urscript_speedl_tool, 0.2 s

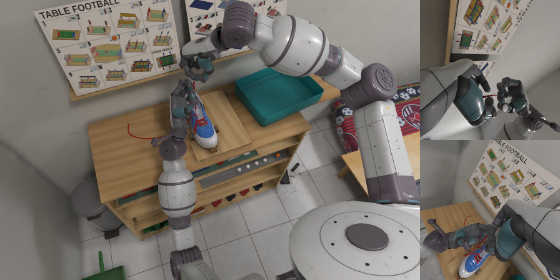R -47 620 644, -6 100 -7, -82 -1 58, 0, tips 24 49 133, 28 65 136, 9 56 78. L -55 656 636, 60 -80 7, 26 12 -96, 5, tips 24 -40 133, 27 -77 136, 9 -54 92. Base. Camera 1826, 0 84 54, 100 0 0

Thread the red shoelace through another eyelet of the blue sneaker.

speedl(in_tool([0.000, 0.000, 0.000, 0.00, 0.00, 0.00]), a=5) # right
rq_move(255) # right
set_thumb([0.000, 0.000, 0.000]) # right
set_index([0.000, 0.000, 0.000]) # right
set_middle([0.000, 0.000, 0.000]) # right
speedl(in_tool([0.000, 0.000, 0.000, 0.00, 0.00, 0.00]), a=5) # left
rq_move(243) # left
set_thumb([0.000, 0.000, 0.000]) # left
set_index([0.000, 0.000, 0.000]) # left
set_middle([0.000, 0.000, 0.000]) # left
set_base([0.000, 0.000, 0.00])
